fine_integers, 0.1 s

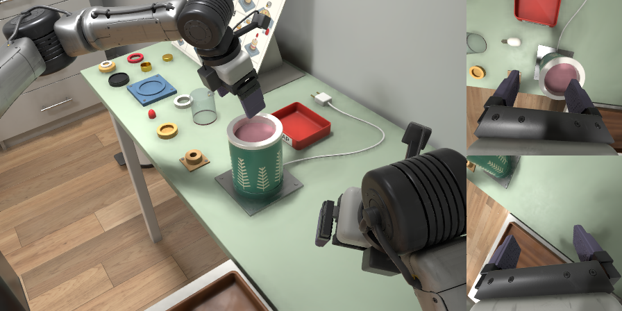R 470 -93 205, 23 43 -88, 70 -70 -16, 94. L 540 280 187, 28 0 -96, 0 -100 0, 81. Base. Camera 184 -305 635, 37 66 -65, 83 -55 -9
47018,-9322,20483,-25750,-10056,-5373,9400,54005,28013,18686,31103,67,4378,8065,0,0,0

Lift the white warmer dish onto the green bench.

47008,-9336,20487,-25752,-10056,-5373,9400,53691,28050,15886,31094,95,4376,4065,-6,0,0
